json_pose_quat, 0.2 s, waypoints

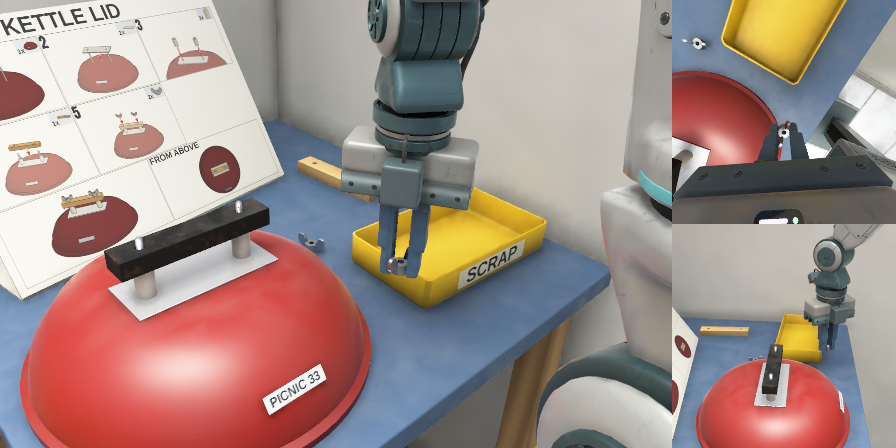R 352 -153 95, -1 1 -100, -87 -49 0, 14. Base. Camera 50 234 408, 62 -61 -49, -70 -72 2
{"arm": {"position": [0.352, -0.153, 0.095], "rotation": [0.004, -0.864, 0.504, 0.007], "gripper": 0.014}, "base": [0.000, 0.000, 0.000]}

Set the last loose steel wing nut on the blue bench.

{"arm": {"position": [0.340, -0.162, 0.051], "rotation": [0.000, -0.831, 0.556, 0.004], "gripper": 0.000}}
